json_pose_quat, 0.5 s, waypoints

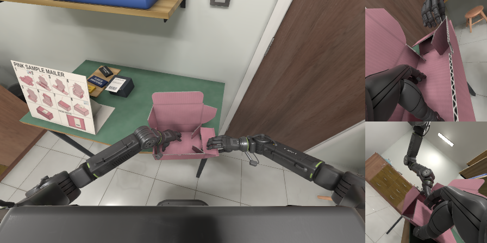R 374 -142 828, 5 69 -73, 4 72 69, 52, tips 11 8 105, 18 73 105, 4 73 106, -10 73 102, -23 75 92. L 416 52 792, 2 -2 -100, -59 81 -3, 81, tips 12 12 103, 17 -87 105, 3 -89 104, -11 -90 102, -24 -88 86. Base. Head 0 56. Camera 120 -1 1438, 56 0 -83, 0 -100 0
{"right": {"position": [0.374, -0.142, 0.828], "rotation": [0.013, 0.028, 0.928, 0.370], "gripper": 0.052, "thumb": [0.011, 0.008, 0.105], "index": [0.018, 0.073, 0.105], "middle": [0.004, 0.073, 0.106], "ring": [-0.010, 0.073, 0.102], "little": [-0.023, 0.075, 0.092]}, "left": {"position": [0.416, 0.052, 0.792], "rotation": [0.007, -0.311, 0.950, -0.011], "gripper": 0.081, "thumb": [0.012, 0.012, 0.103], "index": [0.017, -0.087, 0.105], "middle": [0.003, -0.089, 0.104], "ring": [-0.011, -0.090, 0.102], "little": [-0.024, -0.088, 0.086]}, "base": [0.000, 0.000, 0.000], "head": [0.001, 0.980]}

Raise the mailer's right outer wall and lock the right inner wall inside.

{"right": {"position": [0.371, -0.152, 0.821], "rotation": [0.035, 0.058, 0.865, 0.498], "gripper": 0.053, "thumb": [0.011, 0.007, 0.105], "middle": [0.004, 0.074, 0.105], "ring": [-0.010, 0.074, 0.102], "little": [-0.023, 0.076, 0.092]}, "left": {"position": [0.415, 0.054, 0.781], "rotation": [0.002, -0.310, 0.951, -0.003], "thumb": [0.012, 0.009, 0.104], "index": [0.018, -0.088, 0.105], "middle": [0.003, -0.089, 0.105], "little": [-0.024, -0.087, 0.085]}}
